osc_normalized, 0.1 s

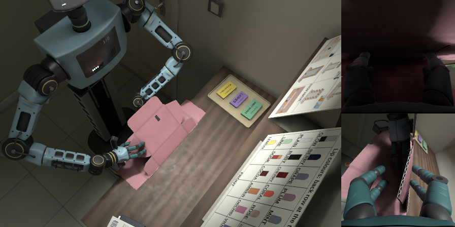R 374 -117 925, 17 86 -48, 75 20 63, 53, tips 19 -34 131, 19 35 131, -19 34 131, -19 -34 131. L 413 37 868, 77 0 -64, 0 100 0, 112, tips 19 66 131, 19 -66 131, -19 -66 131, -19 66 131. Base. Camera 804 -363 2151, -31 35 -89, 76 65 -1

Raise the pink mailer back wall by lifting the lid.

[0.000, 0.000, 0.000, -0.001, -0.002, 0.003, 0.31, 0.000, 0.000, 0.000, 0.000, 0.000, 0.000, 0.000, 0.000, 0.000, 0.000, 0.000, 0.000, 0.000, 0.000, 0.000, 0.000, 0.000, 0.000, -1.00, 0.000, 0.000, 0.000, 0.000, 0.000, 0.000, 0.000, 0.000, 0.000, 0.000, 0.000, 0.000, 0.000, 0.000, 0.000]
